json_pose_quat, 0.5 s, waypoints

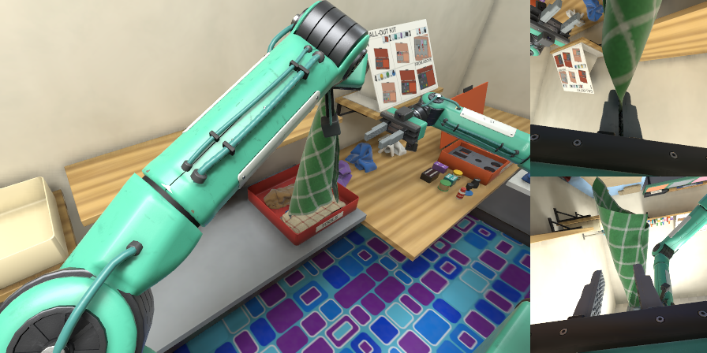R 547 -326 1220, 6 99 -15, -100 6 -1, 36. L 554 -126 1406, 55 -64 -53, 75 66 -1, 2. Base. Camera 183 281 1605, 64 -46 -61, -58 -81 -1
{"right": {"position": [0.547, -0.326, 1.220], "rotation": [0.477, -0.522, 0.549, 0.446], "gripper": 0.036}, "left": {"position": [0.554, -0.126, 1.406], "rotation": [0.439, 0.359, 0.798, -0.204], "gripper": 0.002}, "base": [0.000, 0.000, 0.000]}

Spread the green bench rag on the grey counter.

{"left": {"gripper": 0.000}}
